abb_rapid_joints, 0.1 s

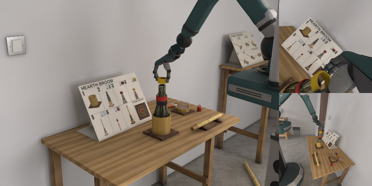R joints -16 30 119 -6 0, 565 159 304, 0 0 -100, 96 28 0, 43, tips 15 14 125, 21 72 125, 5 72 125. Torso joints 739. Base. Camera -625 1170 719, 77 -56 -30, -59 -81 0
MoveAbsJ [-15.9,30.1,119.1,-6.2,-0.2], vmax, fine, tool0;
g_MoveTo 43.2;
Set_thumb [14.9,13.9,124.6];
Set_index [20.8,72.2,125.3];
Set_middle [4.6,72.0,125.1];
Set_torso [739.2];
Set_base [0.0,0.0,0.0];

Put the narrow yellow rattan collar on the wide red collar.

MoveAbsJ [-16.0,30.7,119.1,-6.8,-0.2], vmax, fine, tool0;
g_MoveTo 28.3;
Set_thumb [15.8,29.0,122.6];
Set_index [20.2,62.8,123.6];
Set_middle [4.9,65.9,123.3];
